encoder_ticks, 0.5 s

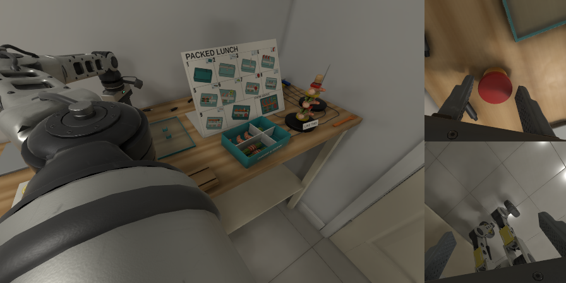R joints 149 64 -121 118 -59 100 -100, 330 -279 268, 0 0 -100, -50 -87 0, 110. L joints 86 117 -101 63 98 -78 -92, 78 738 39, 0 0 -100, -60 -80 0, 56. Torso joints 407. Base. Head 59 43. Camera 83 72 426, 38 63 -68, 86 -51 0
3740,2782,668,3394,1377,3181,907,110,3032,3382,899,2769,3164,1158,1002,56,407,0,0,2048,2722,2533

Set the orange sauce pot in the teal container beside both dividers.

3740,2781,668,3394,1376,3181,908,110,3030,3382,900,2772,3161,1159,1009,50,407,0,0,2048,2722,2532
